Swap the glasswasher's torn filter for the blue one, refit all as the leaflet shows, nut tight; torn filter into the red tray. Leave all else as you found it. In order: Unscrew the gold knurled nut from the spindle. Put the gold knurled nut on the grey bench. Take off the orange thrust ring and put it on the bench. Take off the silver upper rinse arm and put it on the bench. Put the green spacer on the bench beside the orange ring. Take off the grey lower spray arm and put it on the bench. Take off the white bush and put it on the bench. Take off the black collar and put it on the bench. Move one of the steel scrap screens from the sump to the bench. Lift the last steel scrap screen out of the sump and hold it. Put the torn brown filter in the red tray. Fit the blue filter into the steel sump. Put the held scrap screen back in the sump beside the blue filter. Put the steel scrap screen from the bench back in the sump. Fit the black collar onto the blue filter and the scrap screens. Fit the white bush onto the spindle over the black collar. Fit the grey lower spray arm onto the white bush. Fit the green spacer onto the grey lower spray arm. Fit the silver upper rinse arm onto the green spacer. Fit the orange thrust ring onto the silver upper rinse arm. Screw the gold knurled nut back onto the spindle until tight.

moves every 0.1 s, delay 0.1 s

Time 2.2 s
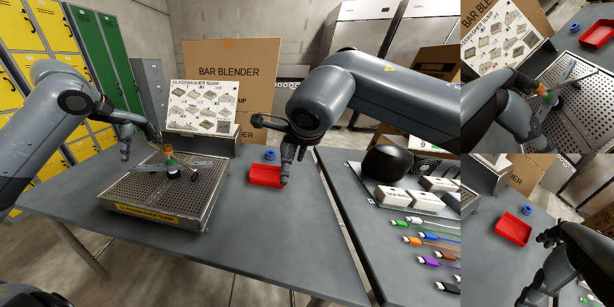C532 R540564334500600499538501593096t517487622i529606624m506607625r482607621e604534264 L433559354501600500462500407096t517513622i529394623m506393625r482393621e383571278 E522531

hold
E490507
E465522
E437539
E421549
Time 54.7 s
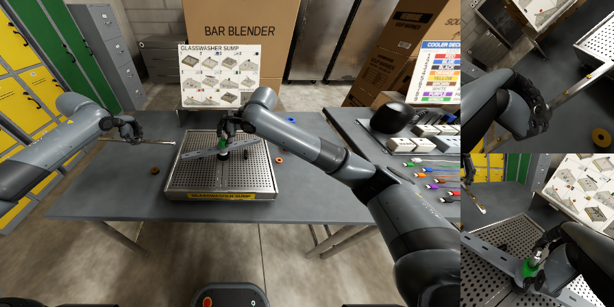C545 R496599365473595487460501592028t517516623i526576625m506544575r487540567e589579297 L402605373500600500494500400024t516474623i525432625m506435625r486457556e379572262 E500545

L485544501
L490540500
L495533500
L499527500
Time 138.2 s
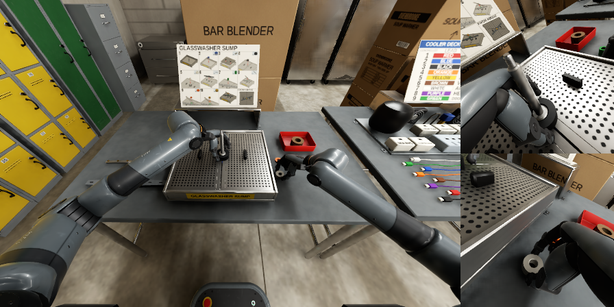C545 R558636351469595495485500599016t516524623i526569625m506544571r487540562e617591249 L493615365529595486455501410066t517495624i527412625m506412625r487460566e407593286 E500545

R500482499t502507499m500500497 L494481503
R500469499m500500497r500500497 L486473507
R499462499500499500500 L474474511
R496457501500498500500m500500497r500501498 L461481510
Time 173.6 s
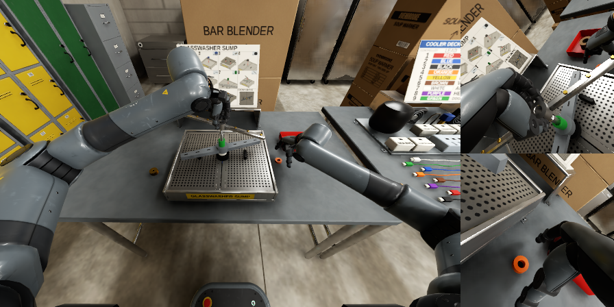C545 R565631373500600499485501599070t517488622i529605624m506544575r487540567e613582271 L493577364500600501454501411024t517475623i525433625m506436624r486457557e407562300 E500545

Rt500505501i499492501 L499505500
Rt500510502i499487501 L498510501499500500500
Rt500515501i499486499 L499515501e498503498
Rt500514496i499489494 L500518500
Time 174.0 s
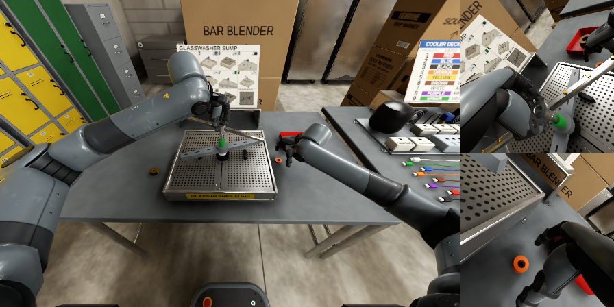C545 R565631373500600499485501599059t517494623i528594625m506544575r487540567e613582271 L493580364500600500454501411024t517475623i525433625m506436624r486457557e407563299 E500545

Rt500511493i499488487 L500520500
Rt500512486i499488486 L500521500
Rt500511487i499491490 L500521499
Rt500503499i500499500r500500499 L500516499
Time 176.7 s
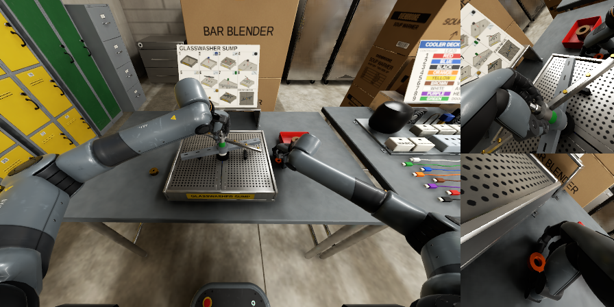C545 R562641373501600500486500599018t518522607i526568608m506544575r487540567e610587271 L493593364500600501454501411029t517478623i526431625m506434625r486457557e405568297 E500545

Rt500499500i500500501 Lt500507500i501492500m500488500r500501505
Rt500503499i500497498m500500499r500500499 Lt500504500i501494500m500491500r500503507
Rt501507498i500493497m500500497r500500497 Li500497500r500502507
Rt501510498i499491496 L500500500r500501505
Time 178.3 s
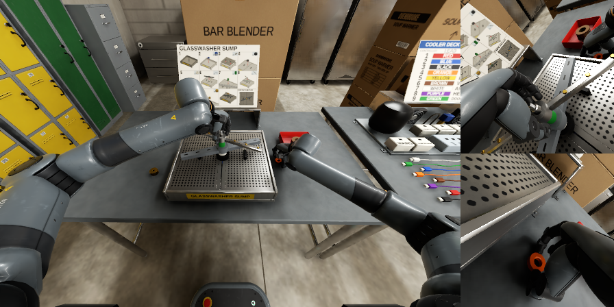C545 R562641373501600500486500599014t517525607i526567609m506545564r487542557e610587272 L493593364500600500454500411043t517483623i526423625m506424625r487460566e405568297 E500545

R501469500 L498466500
R500461499500499500500 L495460498
R499455499500498500500 L482468496500499500500
R497451499500497500500 L463485496500497500500
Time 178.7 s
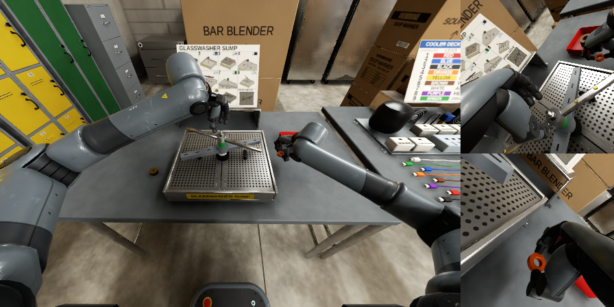C545 R561627373501600500485500599014t517525607i526567609m506545564r487542557e612582272 L491578364501600501454501411043t517483623i526423625m506424625r487460566e406563299 E500545

R493450499500496500500 L449499496500496500500e467496473
R488450499500496500500 L445503495500496500500e465494468
R485451498499496500500 L445505494500496500500
R483453497499496500500 L446507494499496500500
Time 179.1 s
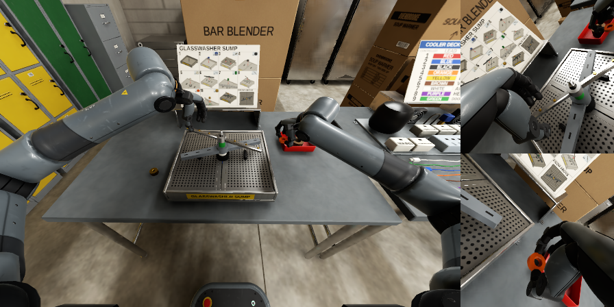C545 R558605373500600500479500598014t517525607i526567609m506545564r487542557e614573275 L469577362501600501459501409043t517483623i526423625m506424625r487460566e393560288 E500545

R476458496500496500500 L447508495499496501500
R466465495500496500500e488489519 L447509495500496501500
R458475494500496500500e484491522 L449514495500496500500
R453485493500496500500 L452523495499496500500
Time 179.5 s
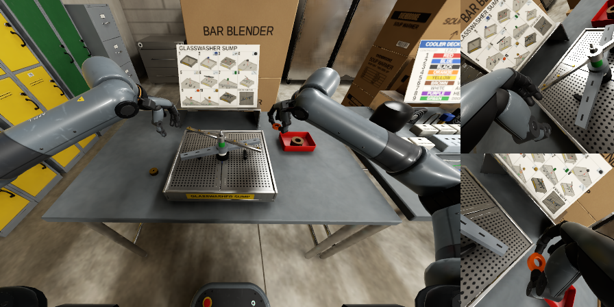C545 R545588371500600500473500596014t517525607i526567609m506545564r487542557e610568282 L445581360500600501465501406043t517483623i526423625m506424625r487460566e381557272 E500545

R451491493500496500500 L458533496499495500500
R450492493500496500500 L466541498500495500500
R450494493500496500500 L472545498500496501500
R450495493500496500500 L473547497500496501500
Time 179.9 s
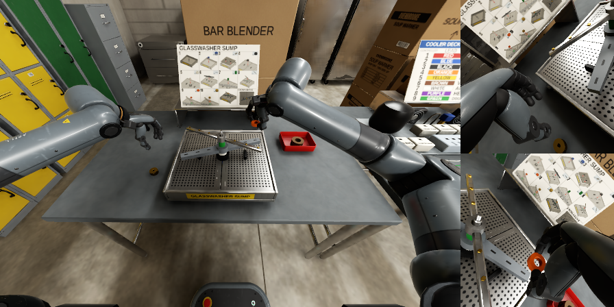C545 R524584368501600500467500594014t517525607i526567609m506545564r487542557e601567293 L428596359500600500472501404043t517483623i526423625m506424625r487460566e375555258 E500545

R451497493500496500500 L473547498500496500500
R451499492500496501500 L474547498500496500500
R458500493500497501500 L478542498500496500500
R469500495500497500500 L483531498500497500500
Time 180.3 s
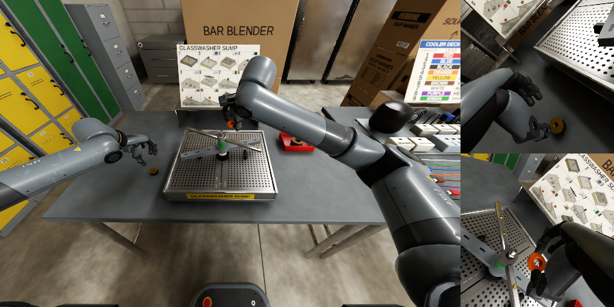C545 R502583365500600499462501592014t517525607i526567609m506545564r487542557e587567302 L416617358500600500477500403043t517483623i526423625m506424625r487460566e374559252 E500545

R482500497 L490519498
R493500499 L497507499
L500500500
hold
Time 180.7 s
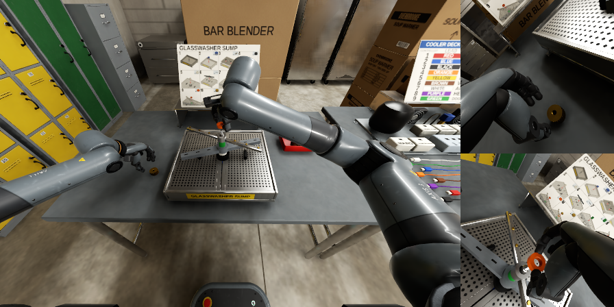C545 R495583364501600500460501592014t517525607i526567609m506545564r487542557e581566305 L413624357500600500479500402043t517483623i526423625m506424625r487460566e374562251 E500545

hold
hold
hold
L500499500
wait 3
R500505499e502500499 L505507499t500499500i500501500
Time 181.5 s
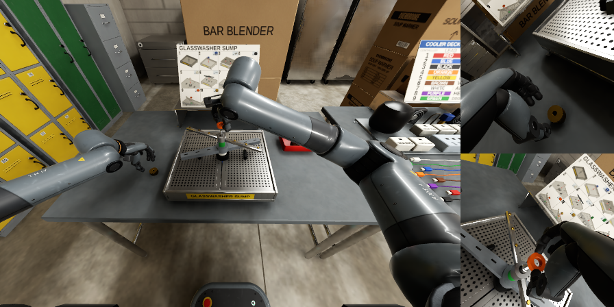C545 R495583365501600500460501592014t517525607i526567609m506545564r487542557e581566304 L413624357500600500479500402043t517483623i526423625m506424625r487460566e374561251 E500545

R500511499e503502498 L509514499501499500500
R500515499 L507518499
R500517500 L503518499500500500500
R500518500 L501517499
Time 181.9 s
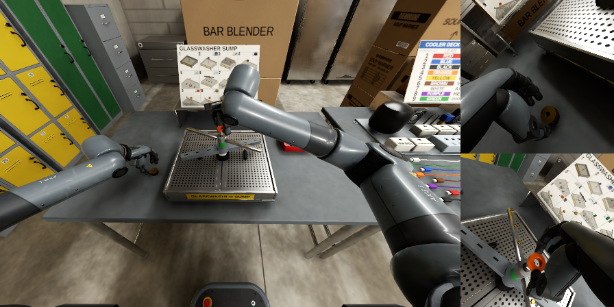C545 R495587364501600500460501592014t517525607i526567609m506545564r487542557e582568304 L415629357500600501480501402042t517483623i526424625m506424625r487460566e374566251 E500545

R500516500 L501514500
R500509500 L501508500
R500503500
Rt503509497i499488494r500501500
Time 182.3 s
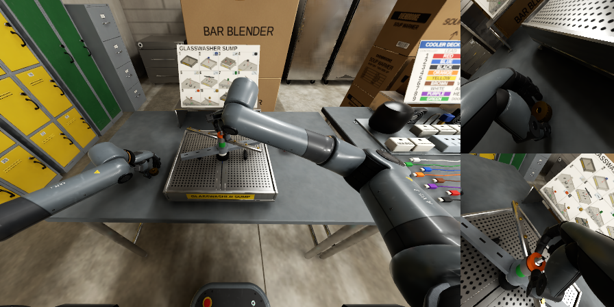C545 R495593364501600500460500592014t517525607i526567609m506545564r487542557e582571303 L416635357500600501480501402042t517482623i526424625m506424625r487460566e375570251 E500545

hold
Rt502507498i499491496 Lt500498500i500503500m500503500
Rt500502499i500497499 Lt500495500i500505500m500505500
R500500500t499500500i500501500r500499500 L500500500m500505500
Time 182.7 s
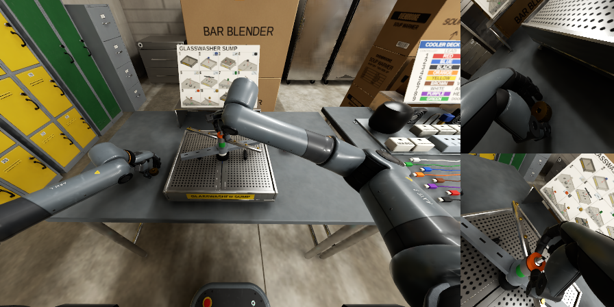C545 R495593364500600500460500592014t517525607i526567609m506545564r486543557e582571303 L416635357500600501480501402041t517482623i526424625m506424625r487460566e375570251 E500545

Rt499498500i500501500 Lt500496500i500505500m500505500
Rt500497500i500502500 Lt500496500i500505500m500505500
Rt500497500i500502500 Li500505500m500505500
Rt500494501i500506500m500500502r500500501 L500500500t500496500i500499500m500505500
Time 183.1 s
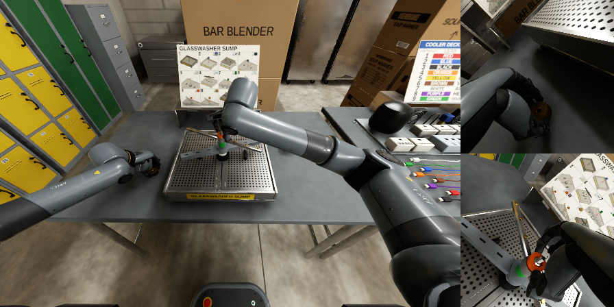C545 R495593364501600500460501592017t516523607i526569609m506545564r487542557e582571303 L416635357500600501480501402030t517477623i526430625m506431625r487460566e375570251 E500545

Rt500495500m500499505r500499505 Lt500499500i500501500m500501500
Rm500500506 Lt501490498i500506498m500504498r500500499
Rt501499500m500500506r500499505 Lt502482495i499511497m500508496r500500497
Rm500500506r500499505 Lt502482495
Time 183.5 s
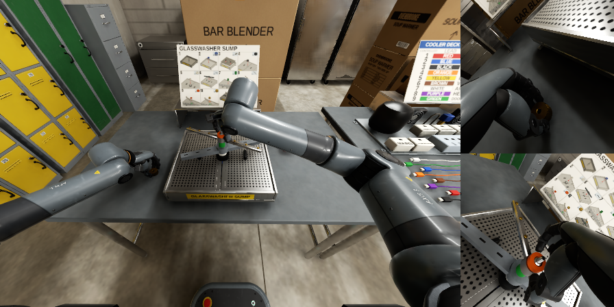C545 R495593364501600500460501592025t517518607i526574609m506544568r487541561e582571303 L415635357500600501480501402028t517476624i526431625m506433625r487460566e375570251 E500545

Rr500499505 Lt502482495i499510498m500508497r500500497
Rm500499503 Lr500500497
R500497499t500498500i500503500 L500497500r500500497
R500486499t500492506i501508506m500500501 L500486500r500500497
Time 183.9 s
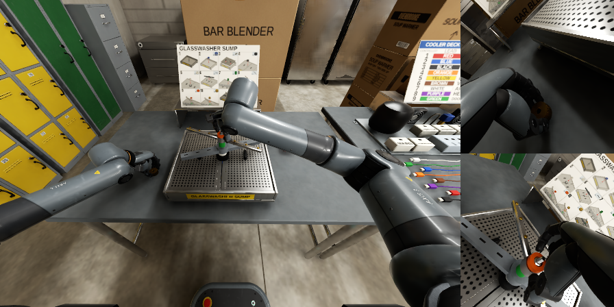C545 R495593364501600500460501592025t517518608i526574609m506544574r487540566e582571303 L416635357500600501480501402025t517475623i525432625m506434624r487460563e375570251 E500545

R503473499t500488513i501513514 L501473500
R513469498t500485514i501515514 L504464500t501481495i499511497m500509497r500499497
R525472496500501500500t499482510i501516509 L510459500t501480494
R540482494500502500500t500484503i501513503 L517455500t502477493i499513496m500511496r500499498
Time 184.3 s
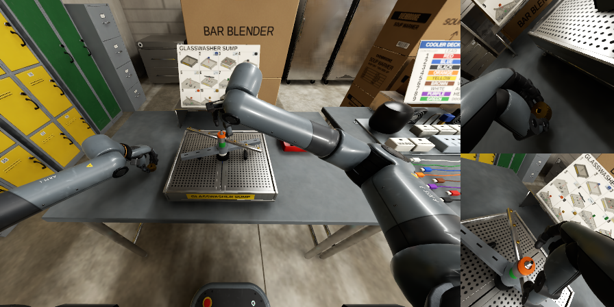C545 R497584364501600500460500592044t517506620i527589622m506544575r487540567e583567303 L416625357500600501480501402025t517475623i525432625m506434624r487460559e375564251 E500545

R550491493t500488500i501510500e538497480 L521453501t503475492i499514496m500512495r500499499e500482508
R553496493500501500500t501492498i501506498 L523453502r500499499
R553498493500502500500t500496499 L524453502500501500500r500499499
R553499492499502500500 L524454502m500512496r500499499
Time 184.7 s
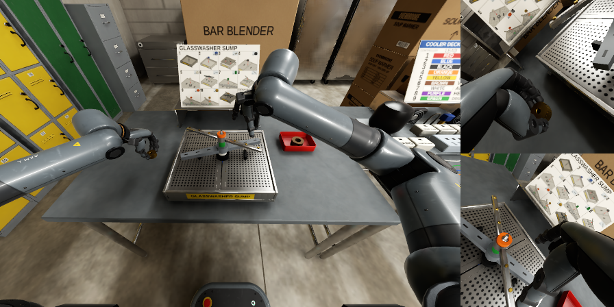C545 R517578361500600501462500593068t517489622i529603624m506544575r487540567e598565295 L424605358500600501480501402025t516474623i525432625m506434624r487458557e374556254 E500545

R553499492499502500500 L525456502
R553499493 L532461503
R553499493499501499500 L540468504
R553500493499502499500 L546478505499501500500
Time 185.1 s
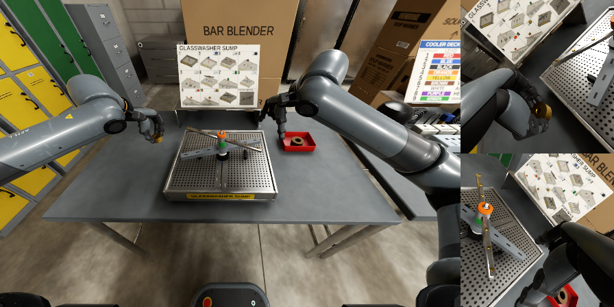C545 R540578357500600500464500593069t517487622i529601625m506544575r487540567e613565280 L437586359500600501479501402025t516474623i525432625m506434624r486457556e377556263 E500545

R553500493500502500500 L549487505
R553499493500502500500 L550491505500501499500
R550499492e516485463 L550492504
R539499494500501500500e511487471 L551493504
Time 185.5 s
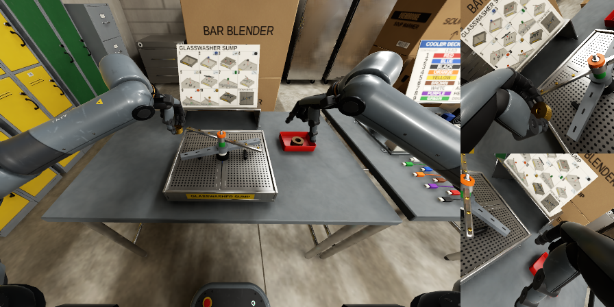C545 R564577354500600500467500594069t517487622i529601625m506544575r487540567e623561263 L458579361501600500478500403025t516474623i525432625m506434624r486457556e386560280 E500545

R527499496 L551495505
R514500498499501499500 L550498506
R505500500 L548499505501501500500
R500500500 L538500503t505475492e527497520
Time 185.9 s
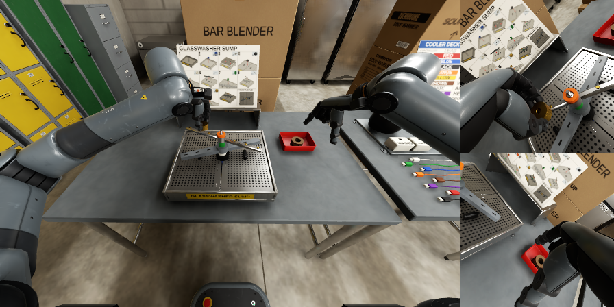C545 R576577352501600500468500595069t517487622i529601625m506544575r487540567e626557254 L480577363501600500478500403025t516474623i525432625m506434624r486457556e400562295 E500545

L526499502e517495512
L513499501e510500506
Le502501501
L499500500500500499500
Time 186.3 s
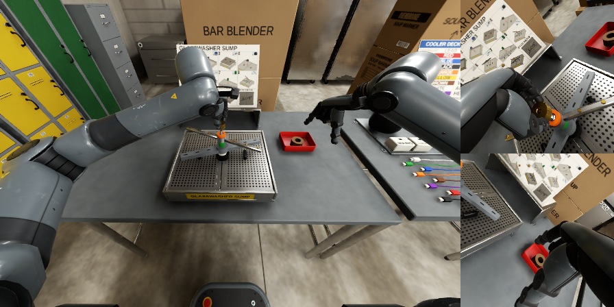C545 R576577352501600500468501595069t517487622i529601625m506544575r487540567e626557254 L493577364500600500477501403025t517474623i525432625m506434624r486457556e409561302 E500545

hold
L499500499
L500504500
L500509500500500501500
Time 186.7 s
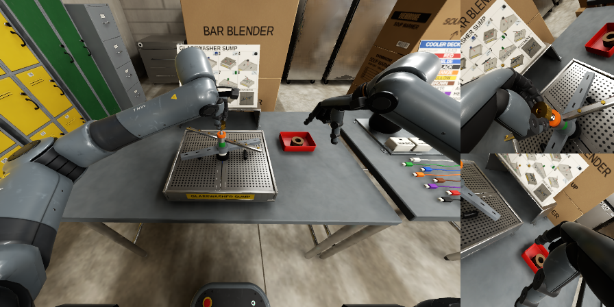C545 R576577352501600500468501595069t517487622i529601625m506544575r487540567e626557254 L493577364501600500477501403025t517474623i525432625m506434624r486457556e409561301 E500545

L499511500
L499509500
L500508500
L500508500
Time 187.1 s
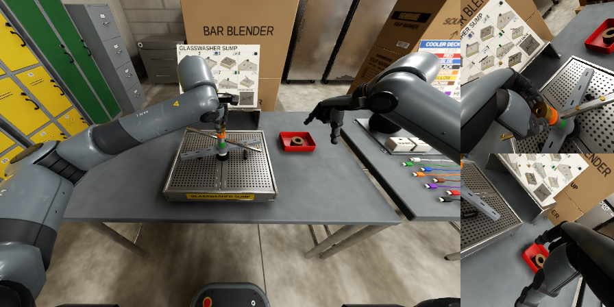C545 R576577352501600500468501595069t517487622i529601625m506544575r487540567e626557254 L493581364500600500477500403025t517474623i525432625m506434624r486457556e409562301 E500545

Lt502475492
L499501500
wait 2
L499502501t501487497i499507499m500506498
L499502502t501500500i500501500m500501500
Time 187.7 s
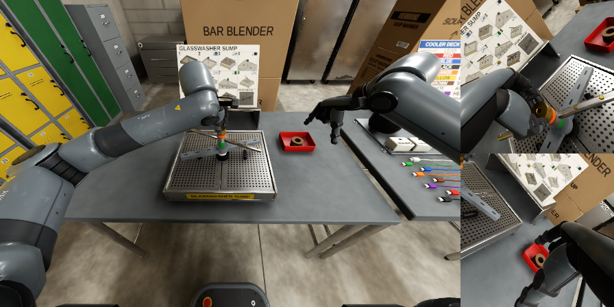C545 R576577352501600500468501595069t517487622i529601625m506544575r487540567e626557254 L493583364500600501477501403025t518475623i525432625m506435624r486457556e409563301 E500545

L500502503t500501500i500499500m500499500
L500502503t500501500i500498500m500498500
Lt500501500i500497500m500497500
L500500502i500497500m500496500
